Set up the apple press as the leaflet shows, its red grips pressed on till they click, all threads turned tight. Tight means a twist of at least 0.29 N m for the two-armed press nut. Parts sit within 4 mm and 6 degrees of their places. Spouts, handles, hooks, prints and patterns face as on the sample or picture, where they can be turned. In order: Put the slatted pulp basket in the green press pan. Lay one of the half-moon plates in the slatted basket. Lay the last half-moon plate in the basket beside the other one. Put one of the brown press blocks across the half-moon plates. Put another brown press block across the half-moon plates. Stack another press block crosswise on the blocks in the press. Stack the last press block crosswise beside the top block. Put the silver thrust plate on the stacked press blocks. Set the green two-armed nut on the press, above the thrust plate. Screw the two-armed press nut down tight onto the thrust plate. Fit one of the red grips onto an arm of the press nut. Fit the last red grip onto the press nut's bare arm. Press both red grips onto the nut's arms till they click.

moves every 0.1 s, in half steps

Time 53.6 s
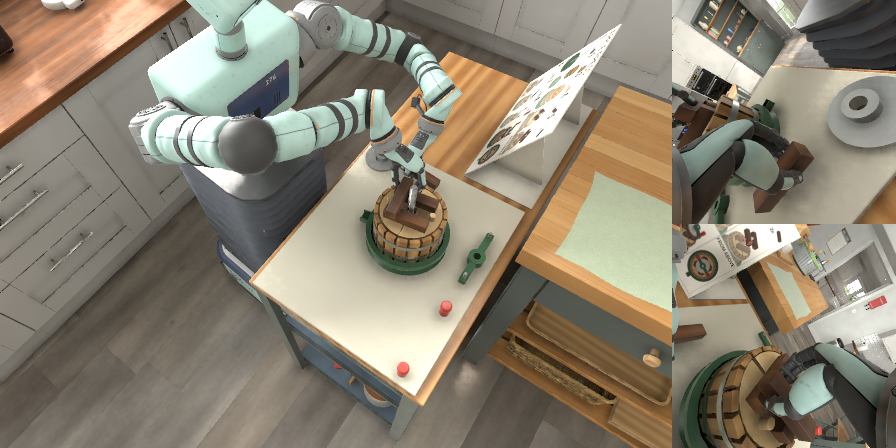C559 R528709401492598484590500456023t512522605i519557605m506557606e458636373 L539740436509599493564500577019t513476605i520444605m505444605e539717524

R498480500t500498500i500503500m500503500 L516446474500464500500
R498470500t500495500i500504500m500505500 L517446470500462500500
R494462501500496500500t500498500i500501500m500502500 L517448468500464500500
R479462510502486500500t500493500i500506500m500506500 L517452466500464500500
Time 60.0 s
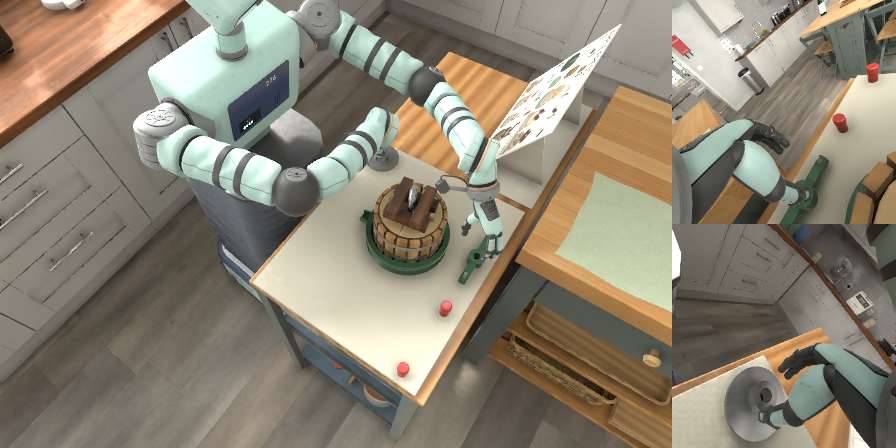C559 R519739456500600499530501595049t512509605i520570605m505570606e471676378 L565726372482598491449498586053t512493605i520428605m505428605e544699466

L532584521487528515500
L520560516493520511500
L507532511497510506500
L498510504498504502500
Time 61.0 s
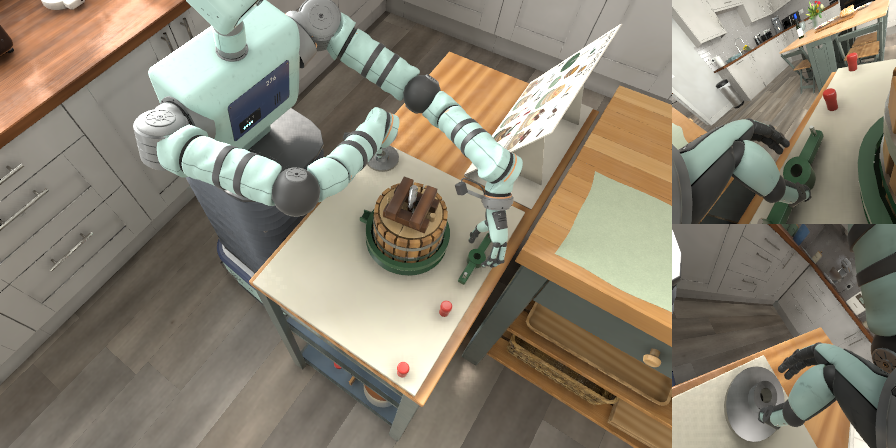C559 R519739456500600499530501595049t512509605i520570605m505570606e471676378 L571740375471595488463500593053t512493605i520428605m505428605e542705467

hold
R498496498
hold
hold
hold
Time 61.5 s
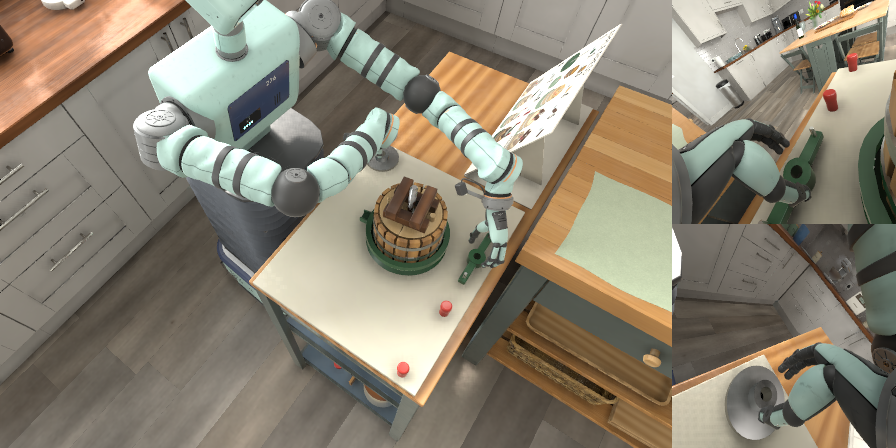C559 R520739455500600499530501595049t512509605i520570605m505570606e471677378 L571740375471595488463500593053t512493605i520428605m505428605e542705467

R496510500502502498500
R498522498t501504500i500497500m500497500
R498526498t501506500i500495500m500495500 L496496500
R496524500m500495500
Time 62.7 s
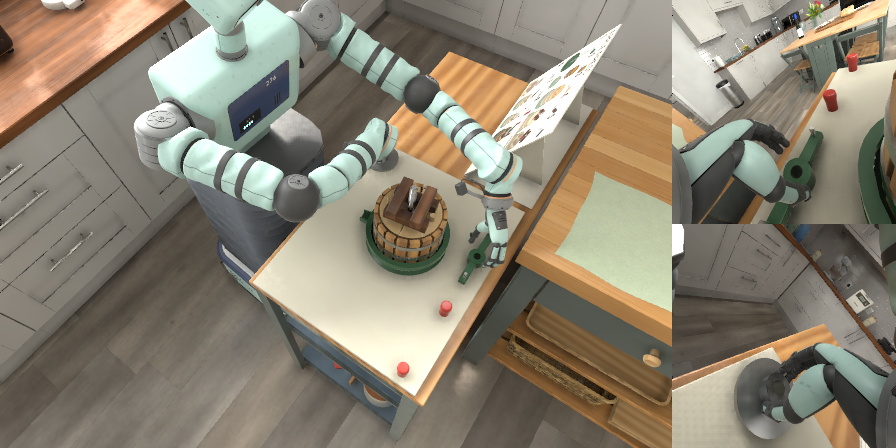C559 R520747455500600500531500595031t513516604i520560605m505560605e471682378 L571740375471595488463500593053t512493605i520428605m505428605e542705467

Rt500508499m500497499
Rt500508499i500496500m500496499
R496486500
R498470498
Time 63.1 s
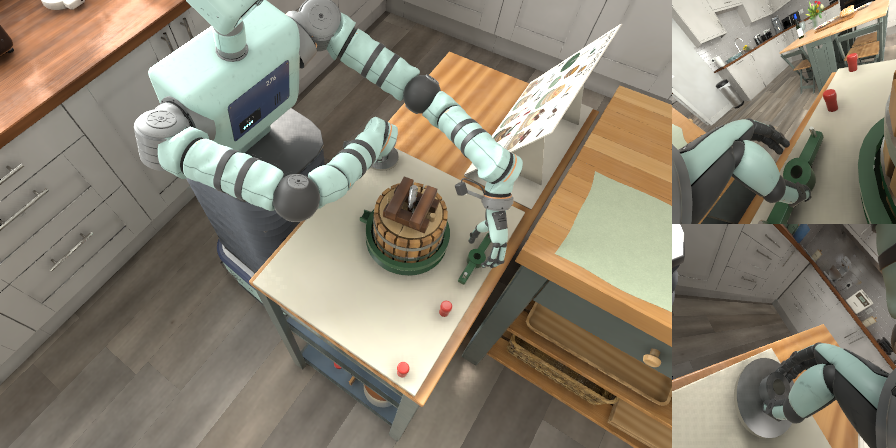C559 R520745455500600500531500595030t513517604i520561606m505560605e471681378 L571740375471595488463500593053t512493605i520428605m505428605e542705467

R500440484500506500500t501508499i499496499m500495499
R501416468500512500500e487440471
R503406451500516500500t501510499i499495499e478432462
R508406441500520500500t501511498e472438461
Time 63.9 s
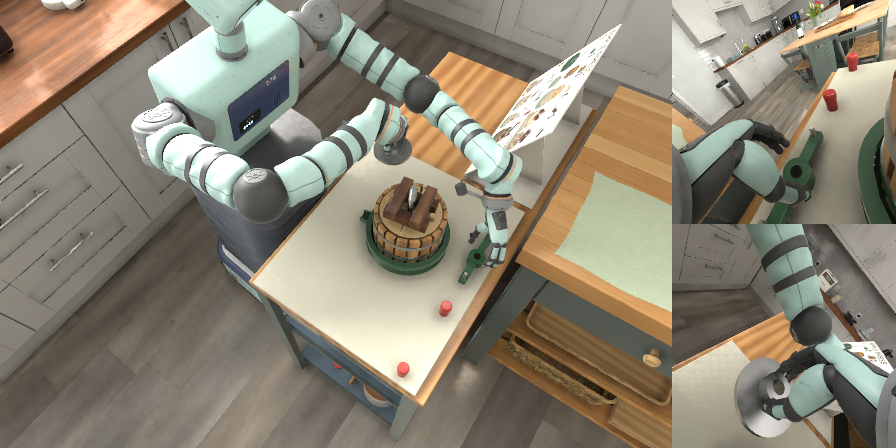C559 R524709431501600500556499583030t513518605i520561605m505560605e460657363 L571740375471595488463500593053t512493605i520428605m505428605e542705467

R513416426500522500500e463458475
R511418427500522500500e468468479
R510422423500522500500e468470481
R512430416500522500500e468472483
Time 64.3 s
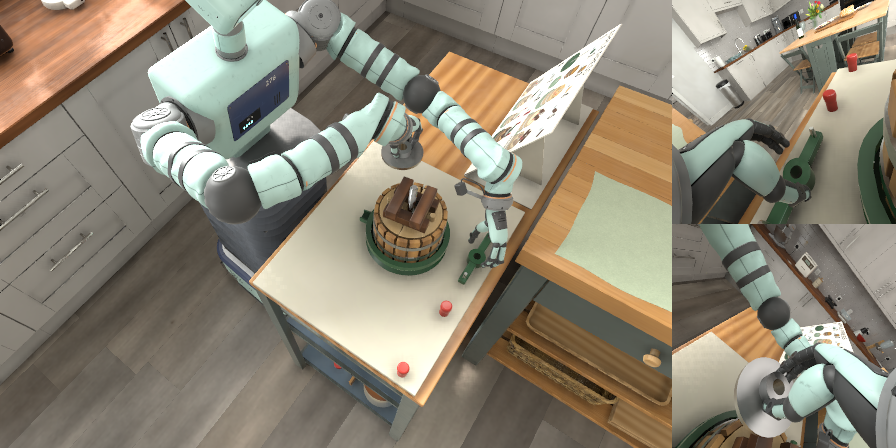C559 R527693414501600501569499572030t513518605i520561605m505560606e451648358 L570740375471595488463500593053t512493605i520428605m505428605e542705467

R511446408500522500500
R510466403500520500500
R507490413500518500500
R503506431498514500500
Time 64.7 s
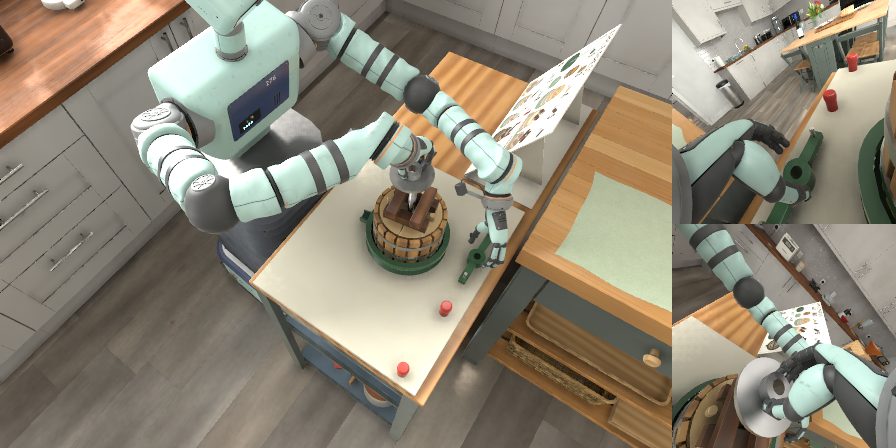C559 R530688394501600501579499562030t513518605i520561605m505560606e444647353 L570740375471595488463500593053t512493605i520428605m505428605e542705467

R500508464498508500500
hold
hold
hold
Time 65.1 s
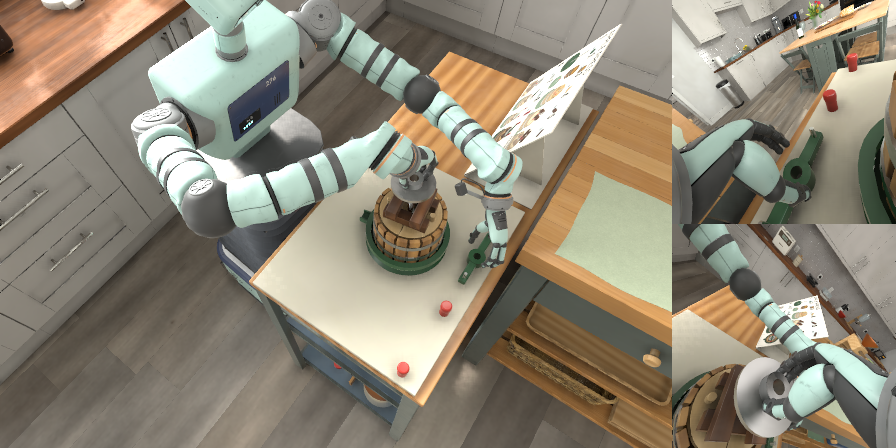C559 R530689391501600500580499560030t513518605i520561605m505560606e443648352 L570740375471595488463500593053t512493605i520428605m505428605e542705467

hold
hold
R500500500t501514497i499492498m500493498 L496510502500502500500
R502504500t501515496m500492497 L496524502t500498500i500503500m500503500
R500512500t501517496i499490498m500491498 L498526502502502498500t500496500i500505500m500505500
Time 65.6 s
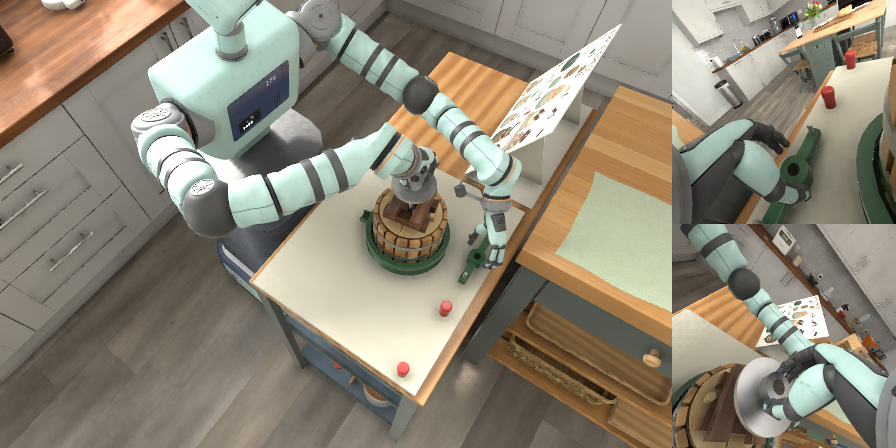C559 R531689391501600500580499560029t513518605i520560605m505559605e444648352 L570743375471595489464500593052t512493605i520428605m505428605e541706467

R498520500 L498524502t500496500m500505500
R496528500 L496516502500500500500t500496500i500505500m500505500
R496532500 L496508502t500496500i500505500m500505500
R498534502e506520497 Lt500496500i500505500m500505500
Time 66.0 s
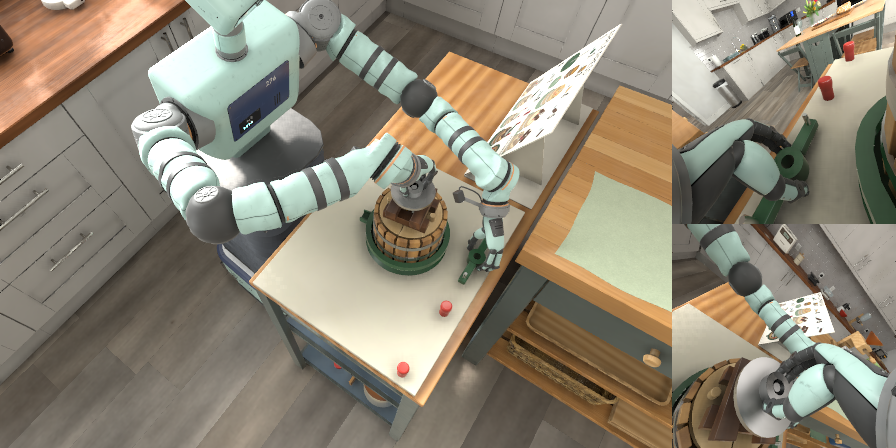C559 R531696390501600500580499560029t513518605i520560605m505559606e444652351 L570747375471595489465500594041t512489605i520435605m505434605e540707466

R498534502e508518499 Lt500496500i500505500m500505500
R496524502e504516498 Lt500496500i500505500m500505500
R496512502e504510500 Lt500495500i500503500m500506500
R498502500 Lt500499500i500501500m500501500
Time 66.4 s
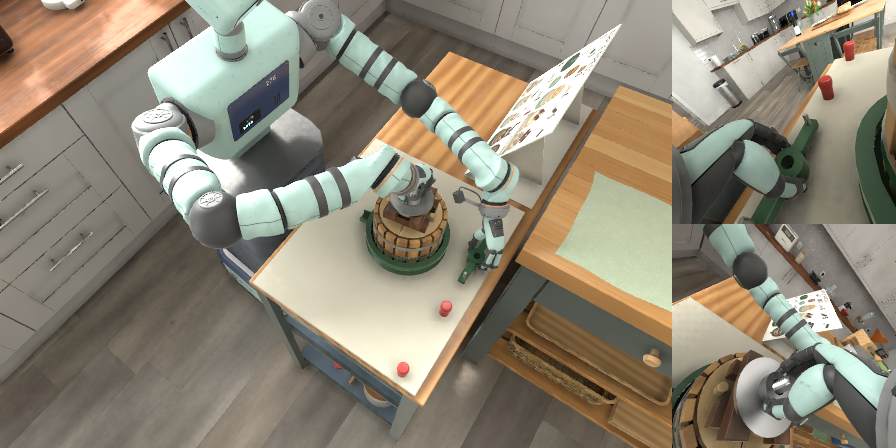C559 R531702391501600500580499560029t513518605i520560605m505559606e444654350 L570748375471595489465500594034t513486605i520439606m505439606e540707466

Lt501492498i499503499m500503498
Lt501486497i499506498m500505497
R498498502 Lt501482496i499508498m500508497
Rt501513497i499493498m500494498 L498494502t501484497
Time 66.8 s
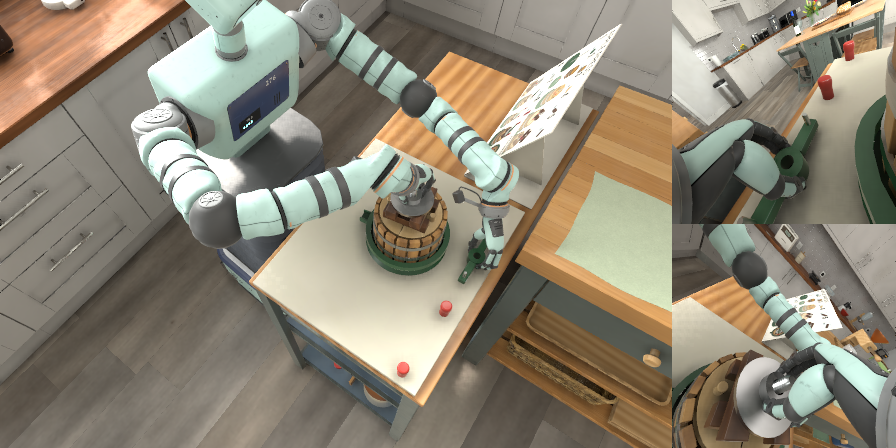C559 R531702390501600500580499560029t513518605i520560605m505559606e444654350 L570748375471595489465500594032t513484604i520440605m506440605e540707466

Rt500505499i500498499m500498499 L498484502t501483497i499508499
Rt500499500i500501500m500501500 L498474502m499508498
Rt500499500i500502500m500502500 L496476500
R496496502t500499500i500502500m500502500 L496486502
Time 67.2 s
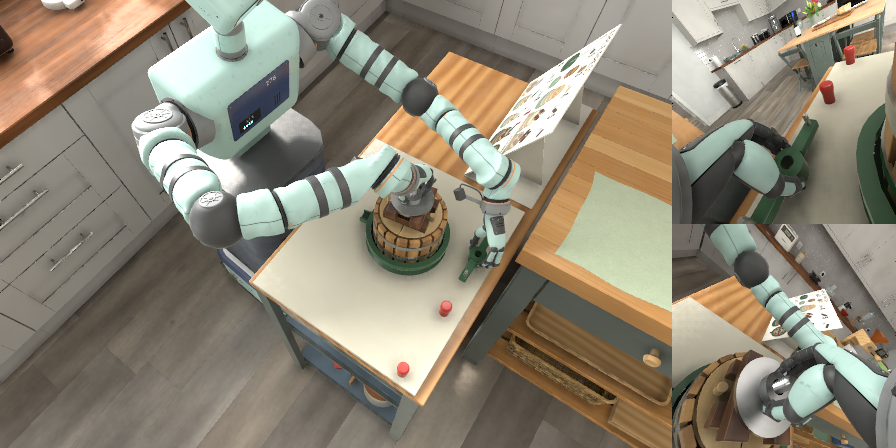C559 R531702391501600500580499560032t513516605i520561605m505560606e444654350 L570745375471595489465500594031t512483605i520440605m505439605e541706466

R496490500t500498500i500502500m500503500
R496480500t500495500i500505500m500507500
R498468502t500493500i500507500m500508500
R498458498500502500500t500499500i500502500m500502500 L496486502
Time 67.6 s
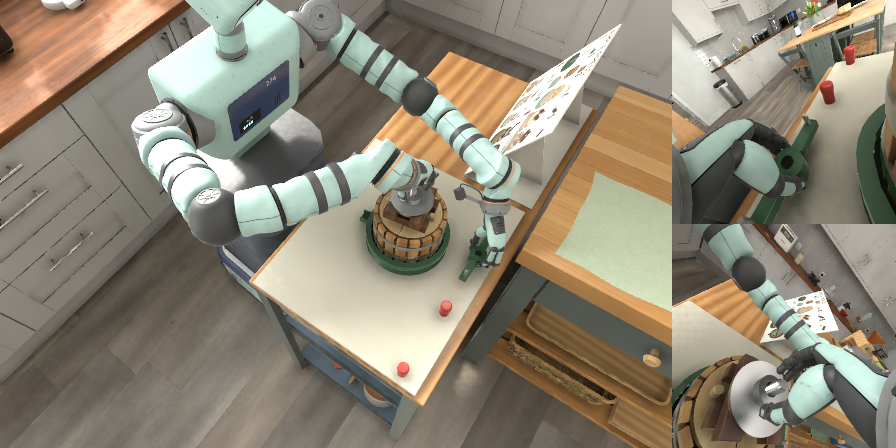C559 R531699390501600500580499560042t513512605i520566605m505566606e444652351 L571745375471595489465500594031t512484605i520440606m505439605e541706467

R500448476500514500500t500501500 L490454505500498500500
R501446448500526500500m500498499 L483420510500492500500
R498468422500534500500 L471402513500482500500
R495496404500538500500 L457394512500472500500
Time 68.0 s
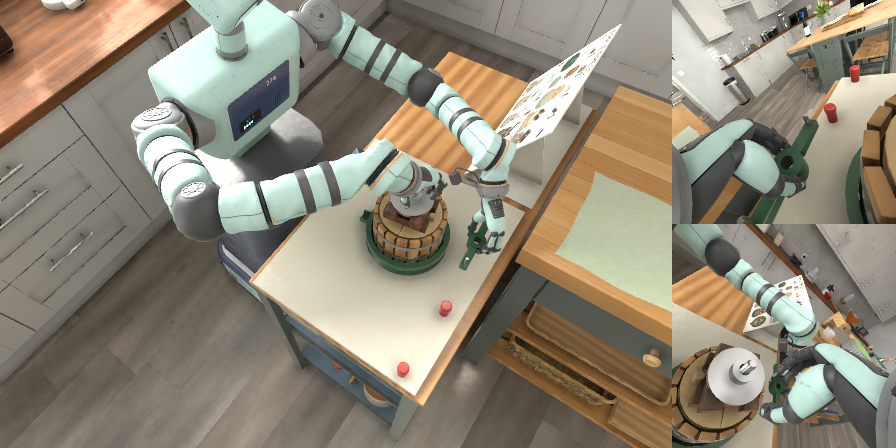C559 R531690380500600501589499545040t513513605i520566605m505566605e440647350 L567731377472595487458500591031t512483605i520440606m505439605e545703471

R490520398500538500500e474504482 L447394513500468500500
R488534401500538500500 L443398516500468500500
R487542405498538500500 L440402520500468500500
R485548409498538498500 L438404526500468502500
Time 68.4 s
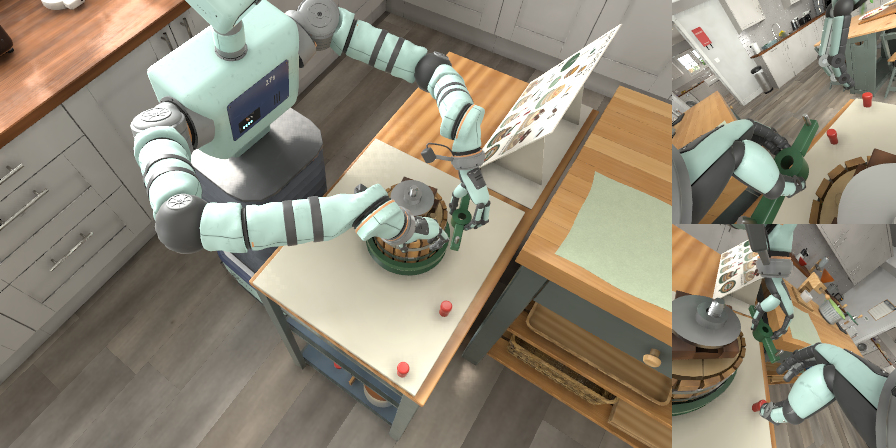C559 R530697357500600501598500517040t513513605i520566605m505566605e434649346 L556710380477595481437500578031t512484605i520440606m505439605e549695476

R485554413498538498500 L437406532500468502500
R484560417498538500500 L431412535500468502500
R482564419498538500500e499518494 L421426538500468502500
R484564421498538500500 L416442540500468500500
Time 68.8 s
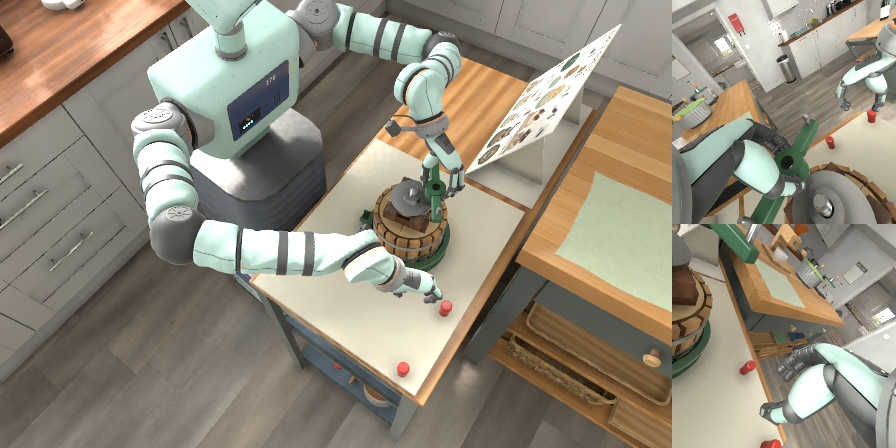C559 R526713335500600500599500484040t513513605i520566605m505566605e430653343 L538691388483595474418501557031t512484605i520440606m505439605e552682476

R484566423500538500500 L433468533502476500500
R484568423500538500500 L456490518502486502500
R485568425498538500500 L479498508
R487566429498536500500 L494496505
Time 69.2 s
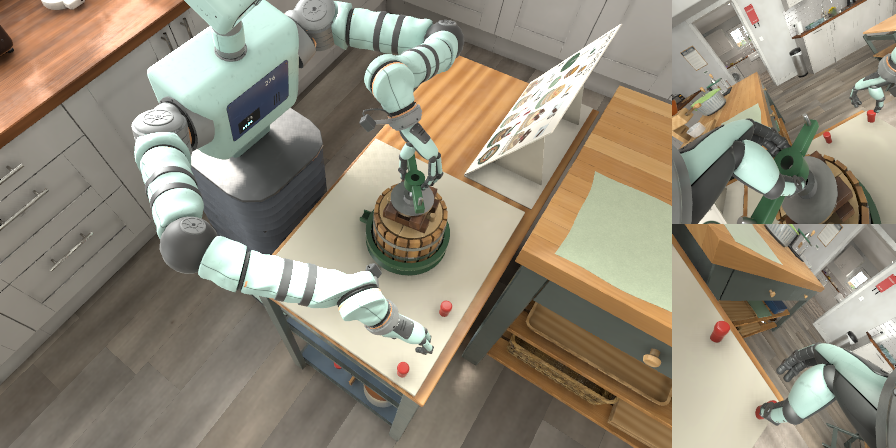C559 R523728318500600501590500457040t513513605i520566605m505566605e432660343 L531689391485595473413500549031t512484605i520440606m505439605e552674475

R490552443498528500500
R494534462498520500500
R496514482
R496500498498504498500
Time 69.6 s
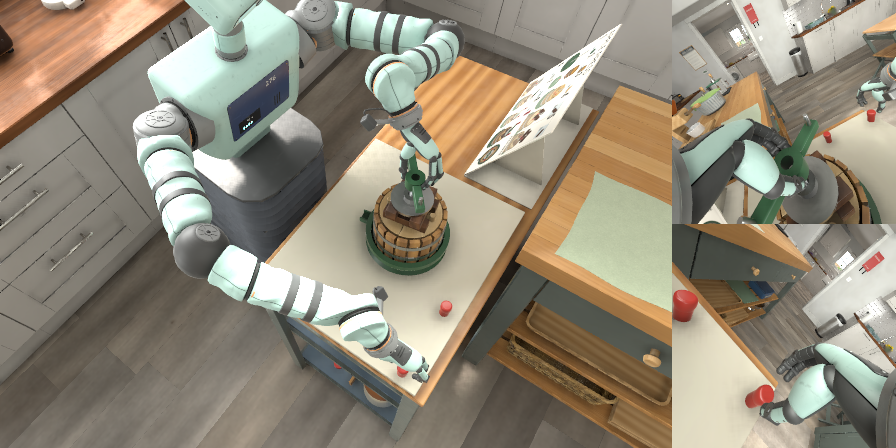C559 R522735310500600501584500446040t513513605i520566605m505566605e435665343 L531689391485595474413500549031t512484605i520440606m505439605e552673475

hold
R498496504
hold
hold
R498496504
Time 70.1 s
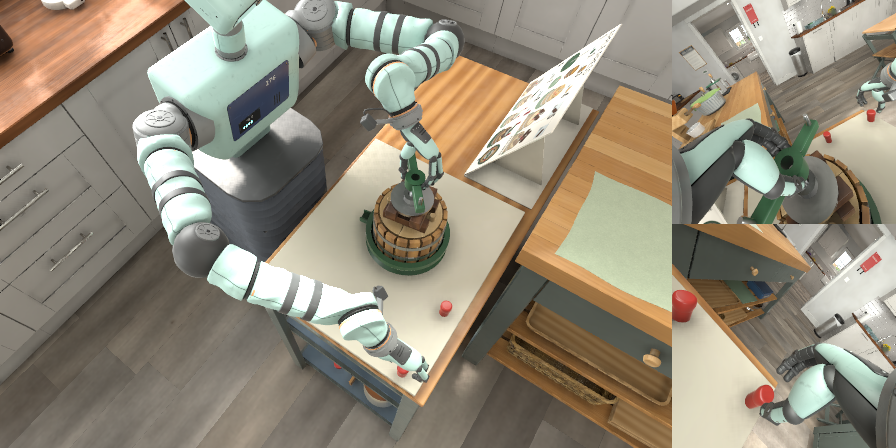C559 R522735310501600500584500446040t513513605i520566605m505566605e435665343 L531689391484595474413500550031t512484605i520440606m505439605e552674475

R499496506 L498496504
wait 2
L498494502
hold
L498496502
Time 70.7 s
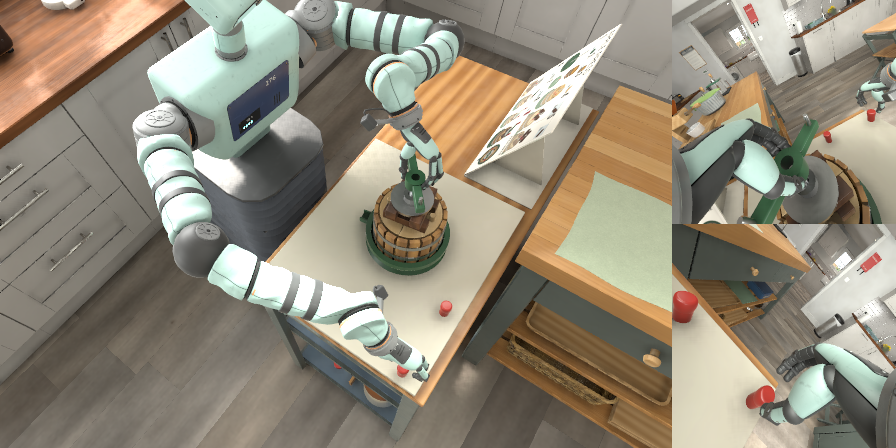C559 R522735311501600500584499446040t513513605i520566605m505566605e435665343 L531689391484595474413500550031t512484605i520440606m505439605e552674475

L498502502498498500500
L500506502498496502500
L500510504
L498514504500500500500
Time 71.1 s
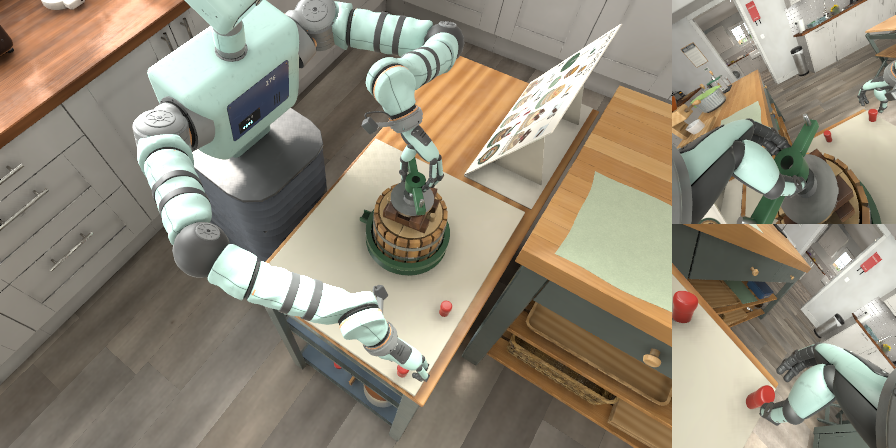C559 R522735311501600500584499446040t513513605i520566605m505566605e435665343 L531691391484595473412499548031t512484605i520440606m505439605e552675476

L498514502
L498508502
hold
hold
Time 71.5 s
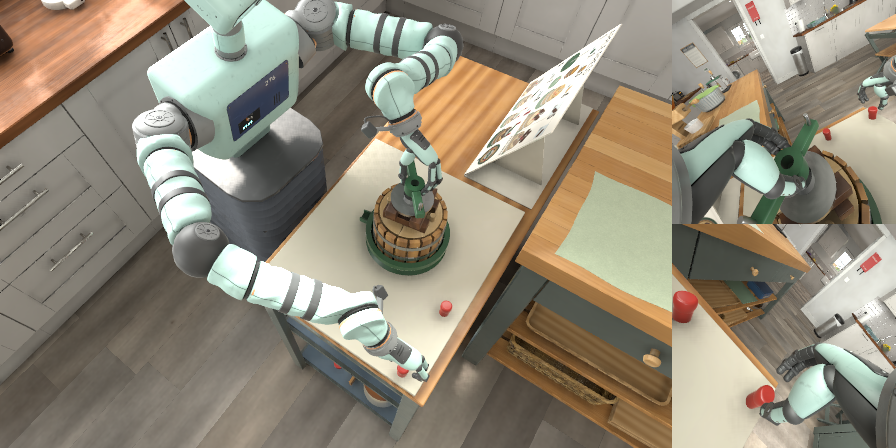C559 R522735311501600500584499446040t513513605i520566605m505566605e435665343 L531694391484595473412499548031t513483605i520440606m505440605e552677476

hold
L500498502500516500500t500484496i499509498m501508498e500528502
L500498502500532500500
L500498502500536500500
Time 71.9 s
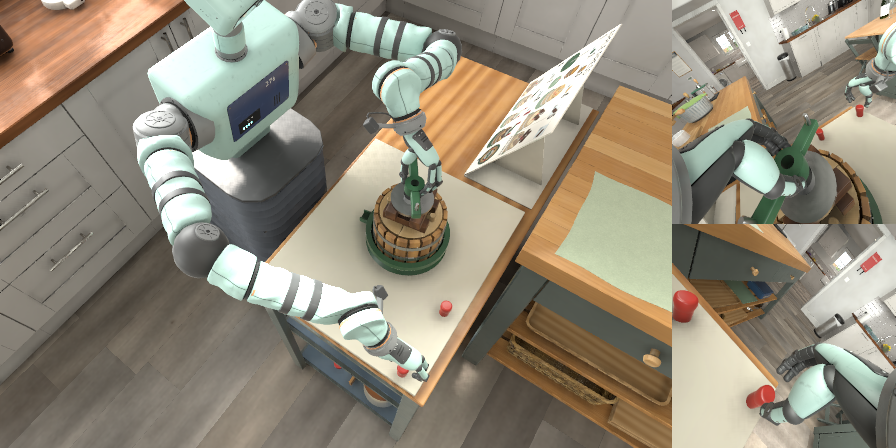C559 R522735311501600500584499446040t513513605i520566605m505566605e435665343 L531694391480595475421499561031t513484605i520440605m506440605e553681477

L500500502500534500500t500488497i499507498m500506498
L500500502500520500500t500496500i499502500m500502500
L498498502t500501500i500499500m500499500
L498498502500502500500i500498500m500498500
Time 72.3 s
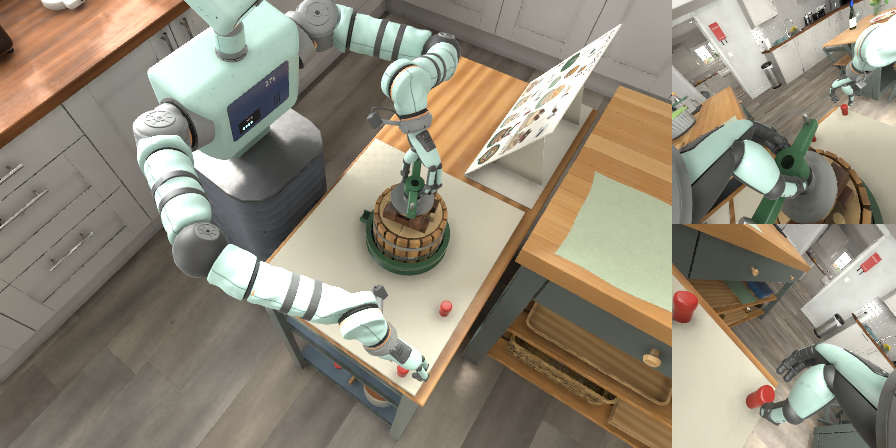C559 R522735311501600500584499446040t513513605i520566605m505566605e435665343 L531694391478595478429500570034t513485605i520439606m506439605e553685479

Lt499501500i500498500m500498500
Lt499502500i500498500m500497500
Lt499505500i500494500m499495500
Lt500509500i500491500m499491500
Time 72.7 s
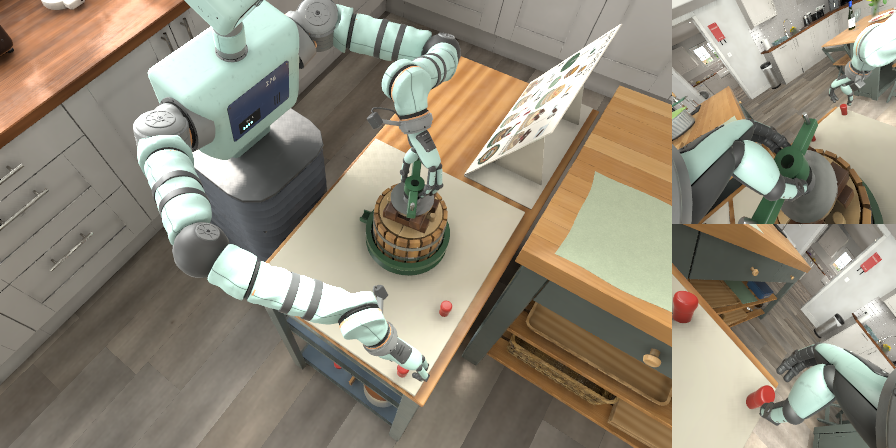C559 R522735311501600500584499446040t513513605i520566605m505566605e435665343 L531694391478595478429499571042t513489605i520435606m505434605e553685479

Lt500506500m500493500
hold
hold
hold
L498494502
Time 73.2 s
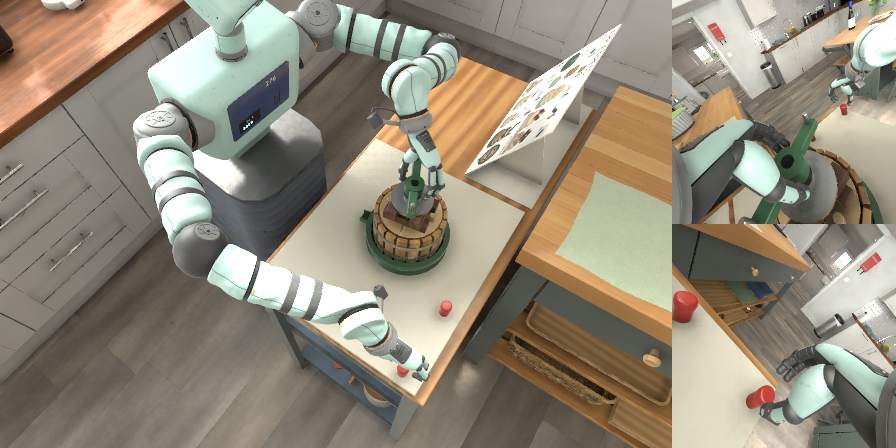C559 R522735311501600500584499446040t513513605i520566605m505566605e435665343 L531694391478595478429499571052t513493605i520429605m506429605e553685479

L498488502
L498478502
L498458502
L496442502502500502500t500503500i500497500m500496500
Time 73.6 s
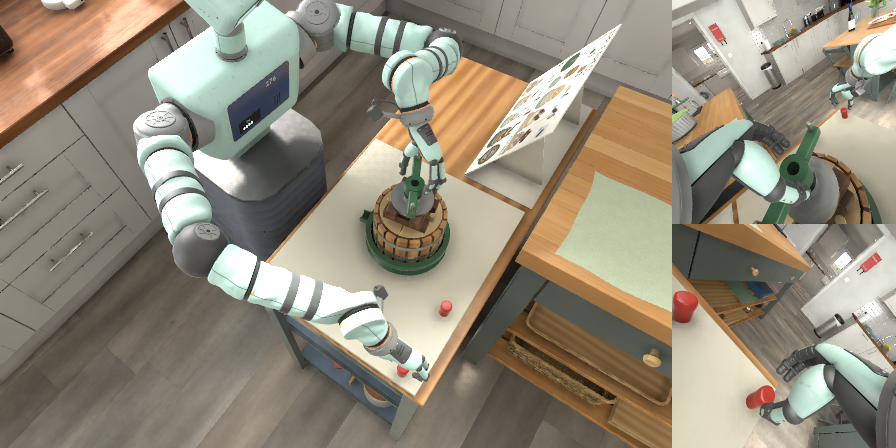C559 R522735311501600500584499446040t513513605i520566605m505566605e435665343 L531688391477595479429499571052t513494605i520429606m506429605e553681478

L488444505512496503500t500508500i500491500m500491500
L479454510522492504500t500513500i500486500m500486500
L467462515529490505500t500514498i499488499m500485500
L462466520531488507500i500492498
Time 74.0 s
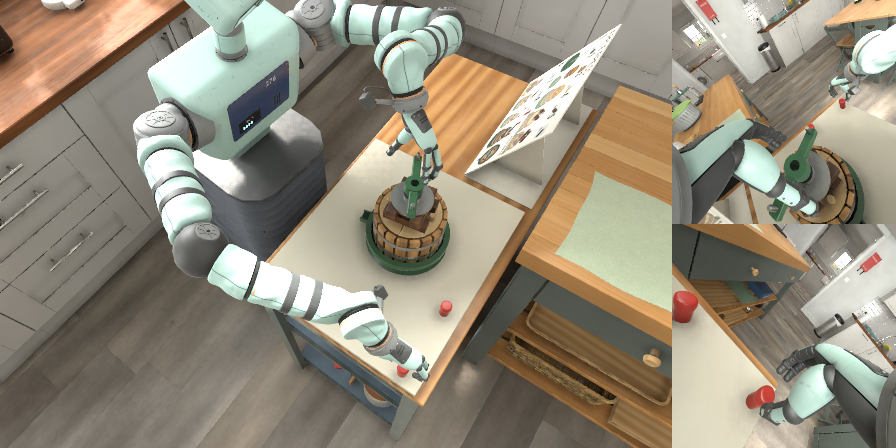C559 R522735311501600500584499446040t513513605i520566605m505566605e435665343 L526679394475597494425484565080t513508604i520414605m506413606e551665474

L458476524533486509500i500496499
L457488528533486509500
L459496530531486511500t501501500
L463500532529486511500t500501500e483464486
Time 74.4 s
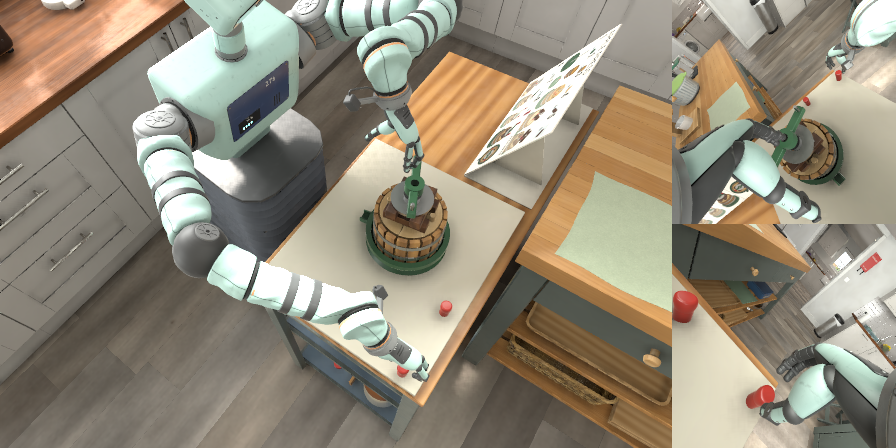C559 R522735311501600500584499446040t513513605i520566605m505566605e435665343 L517677400467593514421464549080t513510603i520412605m506410605e546648471

L474502525521490508500e487482489
L485502514511494505500e493492493
Le498498496
L498498504
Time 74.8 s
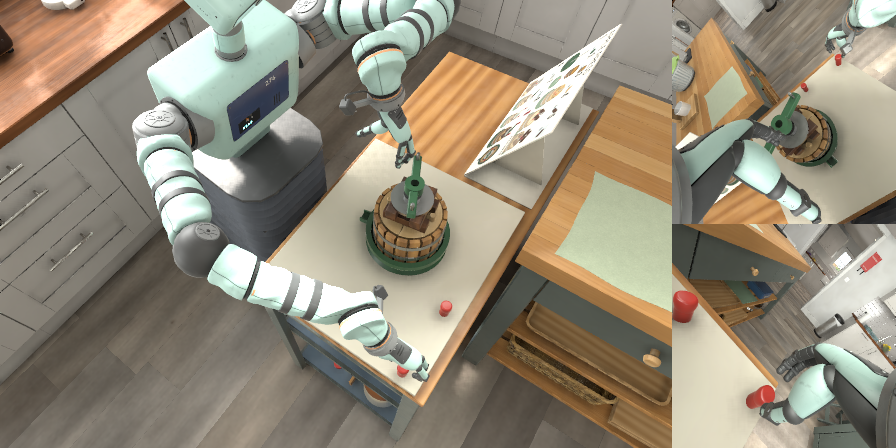C559 R522735311501600500584499446040t513513605i520566605m505566605e435665343 L514678403463591520420459543080t513511603i520412605m506410605e544645469

L500496504500500500500
hold
R498498504 L498502502
R498508502500500502500 L498524500500500502500
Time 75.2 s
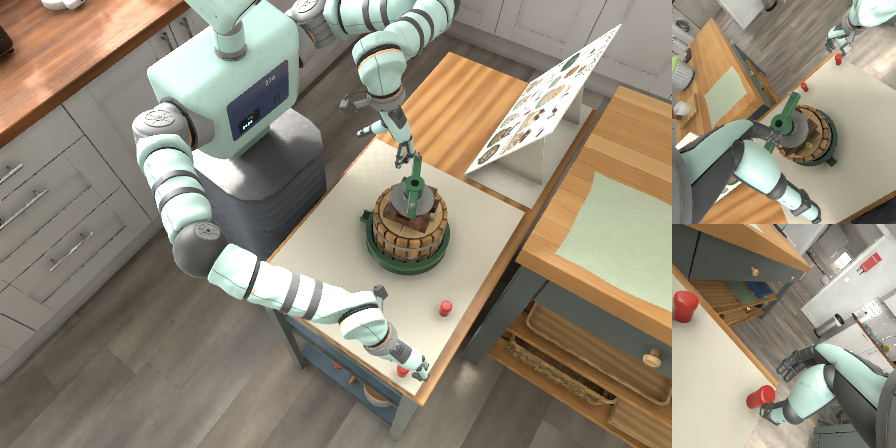C559 R522736311500600500584500446040t513513605i520566605m505566605e435665343 L514679403463591520420458543080t513511603i520412605m506410605e544645470

R496520502t500503500i500497500m500498500 L498546500
R498526502t500505500i500495500m500496500 L498548502
R498524502m500496500 L505538506
R498516504t500505500i500495500m500496500 L528520517e516528517
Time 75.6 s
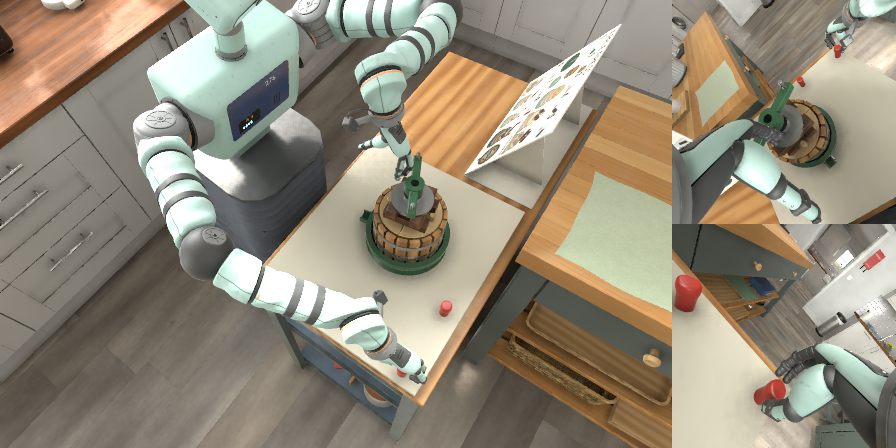C559 R522742310500600500584501446032t513517605i520561605m505562605e436669343 L515689403463591520420457543080t513511603i520412605m506410605e547651470

R498506504t500504500i500495500m501496500e511506505 L553504525e521528530
R498500504t499504500i500495500m501496500 L565498510e514526519
Rt499505500i500495500m500496500 L567498487m499498499e506526499
Rt500505500i500495500m500496500 L552500461
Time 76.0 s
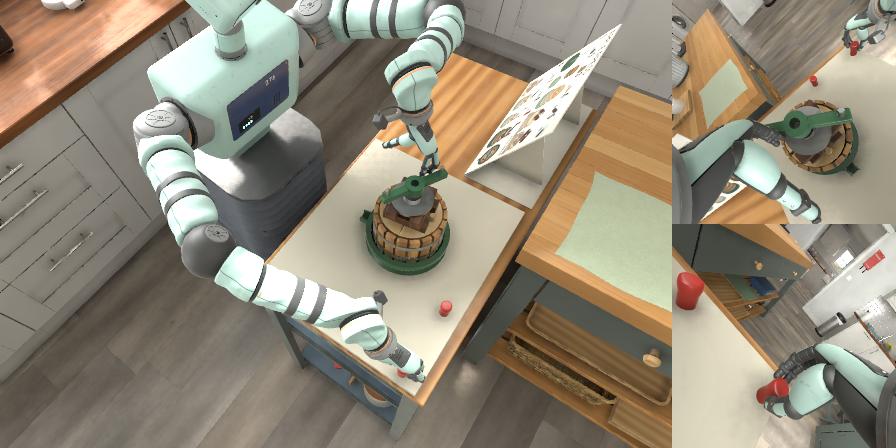C559 R522742311500600500584500446022t512522605i521556605m505557605e437668344 L529689403462590520421457543080t513511603i520414605m506411605e550657474

Rt500505500i500495500m500496500 L530500441m499498499
Rt500502499i499499500m499500500 L501500432
Rt501506498i499498499m500499499 L474498436500500498500i501497499
Rt501510497i499497499m500497499 L449496453i501497499m500500501
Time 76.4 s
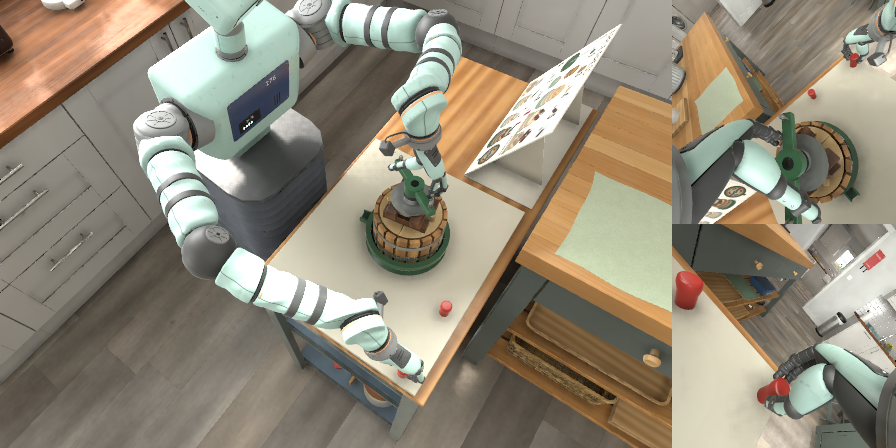C559 R522743311500600500584500446020t513523604i520555605m505557605e437668344 L528690389462590521420457542080t513510603i520411604m505410605e545658462

Rt501511497i499495498m500495498 L433498474i501497499e474496458
L430498503m501501500e488498483
Ri499494498 L434498529i501500500e500492504
L453498551i500501501e512492523
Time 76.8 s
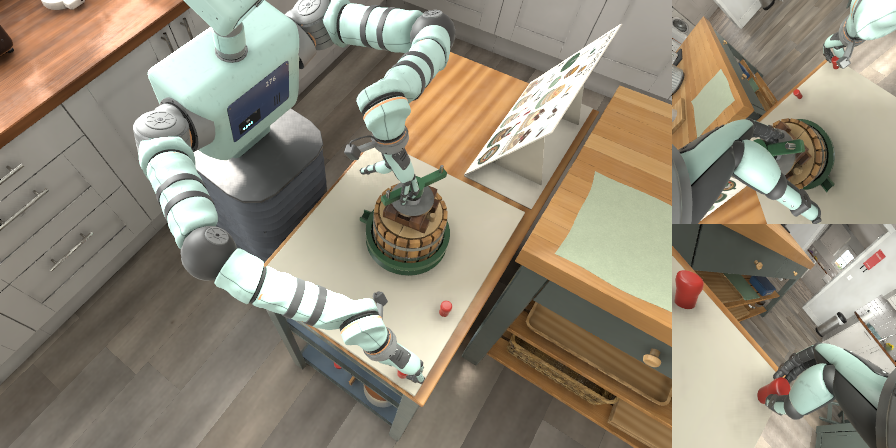C559 R522743310500600500584500446019t513524604i520554605m505556605e437668344 L514690390463591520420458543080t513510603i521409604m506407604e542655458

L472496567i500502501m500504501
L503496572m499504501
L531498567
L555500549m497502501
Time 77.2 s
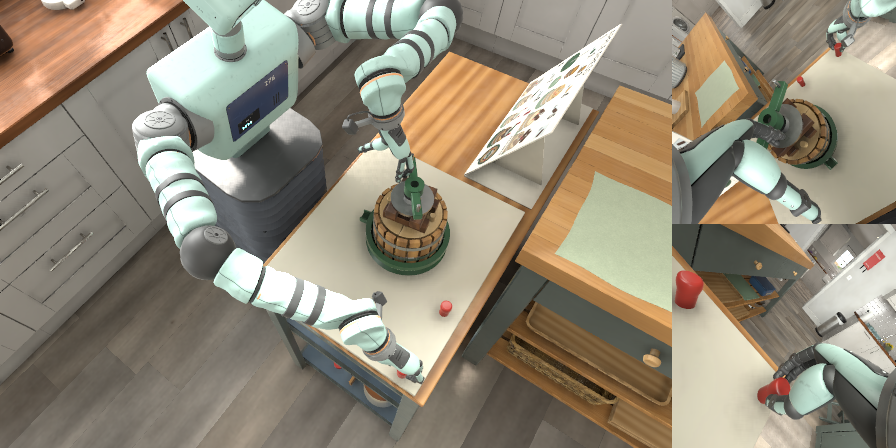C559 R522742311500600500584500446019t513524604i520554605m505556605e437668344 L516690404463591520420458543080t513510603i520411604m506412605e547653470

L567500526e519524534
L568500495m498499500e511530511
L559498468m499498499e498522480
L539500446e488518459
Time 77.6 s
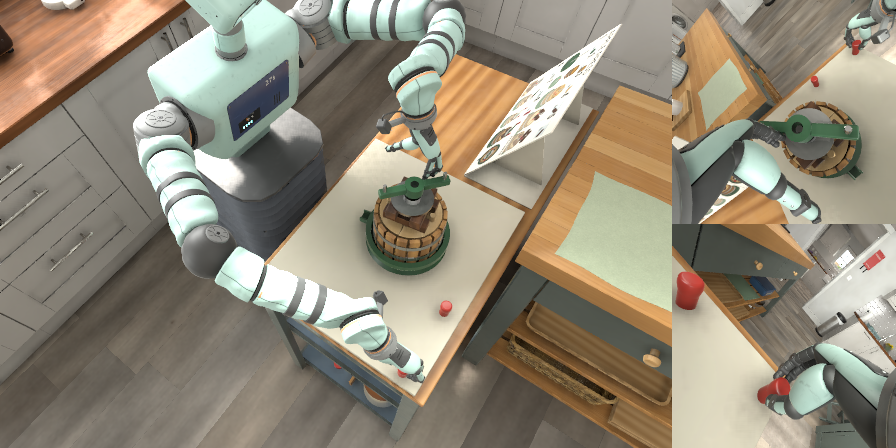C559 R522742311500600500584500446019t513524604i520554605m505556605e437669344 L529690403462590520421457543080t513510603i520413605m504412606e550658473

L516500434i500497499m501498500e478516442
L486498435m501499500e472512438
L460498444
L440498464i501498500
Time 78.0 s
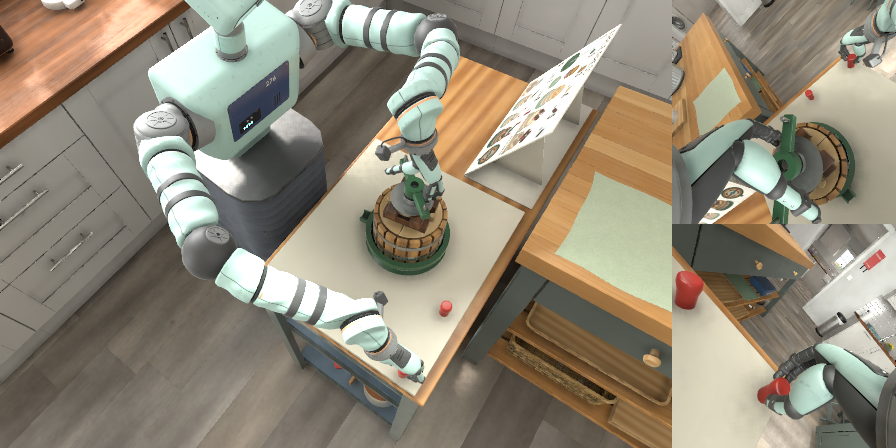C559 R522743311500600500584500446019t513524604i520554605m505556605e437668344 L526691388463590521420457543080t513511603i519410604m505410605e544659460

L431496489
L431496517
L442498542i501500500
L464498562i501500500e519494534
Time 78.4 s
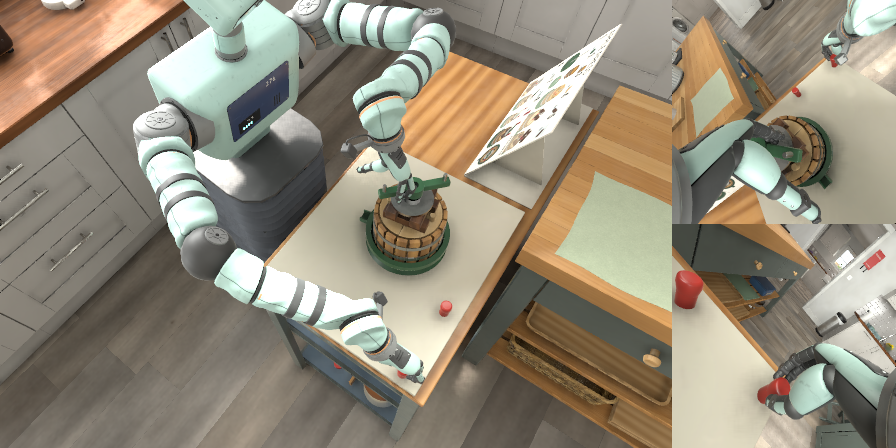C559 R522743310500600500584500446019t513524604i520554605m505556605e437668344 L513691392463591520420458543080t513511603i520411604m506408605e542655459

L489498571i500499500m500504501e527502546
Rt500510498 L521498568i499500500
L544498560m497502501
L562500536m497501500
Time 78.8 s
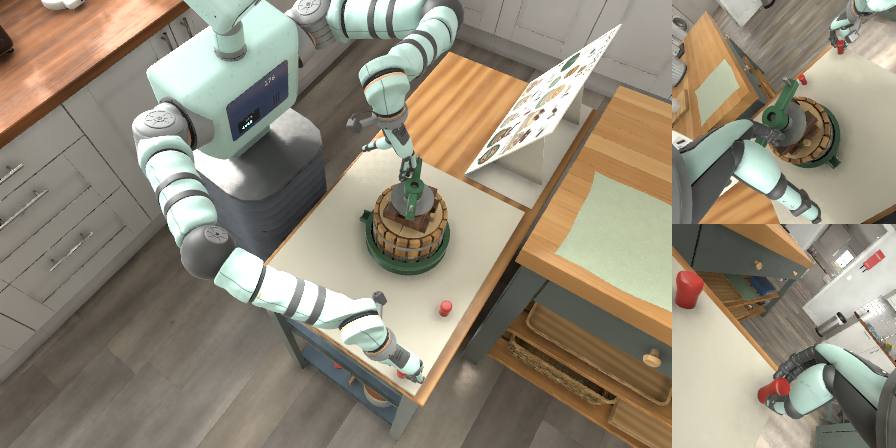C559 R522742311500600500584500446019t512524604i520554605m505556605e437668344 L518691405463591520420458543080t513510603i520411604m506412606e548655471

L569498509m498500500
L564500480i501500500e506528497
L550498457m499497499e495530470
L526500439m500498499
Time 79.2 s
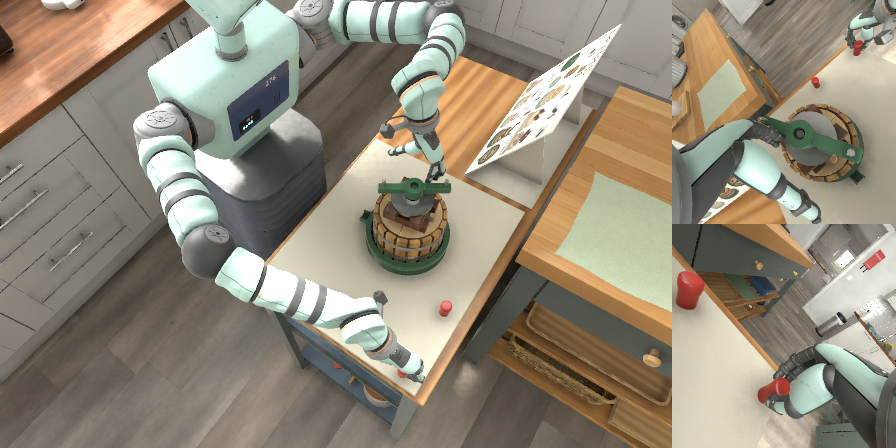C559 R522742311500600500584500446019t512524604i520554605m505556605e437669344 L531691399462590520421457543080t513511603i520413605m504411605e549659472

L501498432i501497499m501499500
L472498438
L447498453
L432498479
